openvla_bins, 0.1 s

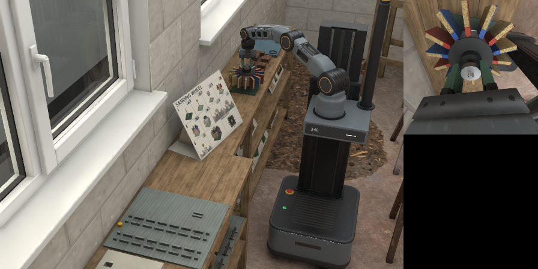R 257 -398 3068, 0 85 53, 100 1 -1, 36. Base. Camera 1437, 0 -85 -53

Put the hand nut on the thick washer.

128 128 128 128 162 149 1 128 128 128
